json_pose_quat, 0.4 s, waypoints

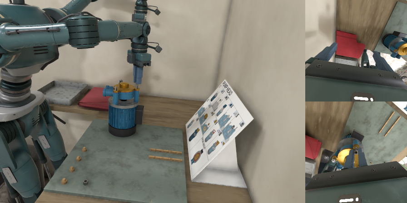R 484 38 260, 0 -1 -100, 65 -76 1, 13. L 440 373 396, 0 0 -100, 0 -100 0, 110. Base. Camera 602 -899 553, -5 93 -38, 99 8 8
{"right": {"position": [0.484, 0.038, 0.260], "rotation": [0.006, 0.938, 0.346, -0.002], "gripper": 0.013}, "left": {"position": [0.440, 0.373, 0.396], "rotation": [0.000, 1.000, 0.000, 0.000], "gripper": 0.110}, "base": [0.000, 0.000, 0.000]}

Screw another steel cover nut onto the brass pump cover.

{"right": {"position": [0.484, 0.038, 0.250], "rotation": [0.006, 0.939, 0.343, -0.002], "gripper": 0.007}}
